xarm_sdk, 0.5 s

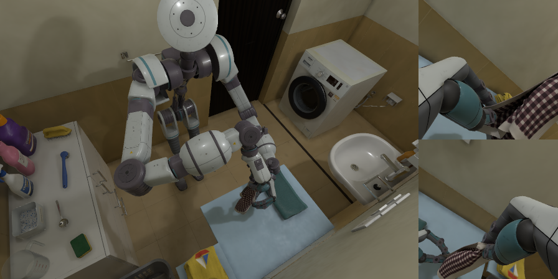R 674 -36 1208, -1 -2 -100, 99 -10 0, 0, tips 19 52 153, 31 63 155, 6 63 154. L 712 18 951, -4 -99 -16, -100 5 -5, 0, tips 21 -46 154, 29 -65 155, 6 -65 154. Base. Camera 851 -450 2055, -45 36 -82, 55 83 6
right.set_servo_cartesian([673.9, -36.1, 1208.5, -179.7, 1.4, 84.2])
right.set_gripper_position(0)
right.move_thumb(19.3, 52.3, 153.4)
right.move_index(30.9, 63.3, 155.2)
right.move_middle(5.9, 62.7, 154.4)
left.set_servo_cartesian([711.7, 17.7, 951.0, -163.0, -80.4, -109.8])
left.set_gripper_position(0)
left.move_thumb(21.5, -46.1, 153.6)
left.move_index(29.5, -65.2, 154.6)
left.move_middle(5.6, -65.4, 154.2)
base.move(0.0, 0.0, 0.0)

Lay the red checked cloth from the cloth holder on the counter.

right.set_servo_cartesian([673.9, -36.1, 1208.5, -179.7, 1.4, 84.3])
right.move_thumb(24.2, 81.3, 141.0)
right.move_index(28.4, 42.2, 145.9)
right.move_middle(6.6, 54.1, 150.2)
left.set_servo_cartesian([711.7, 15.2, 950.1, -163.0, -80.4, -109.8])
left.move_thumb(21.5, -56.4, 151.6)
left.move_index(29.7, -57.6, 153.3)
left.move_middle(6.0, -59.8, 153.8)
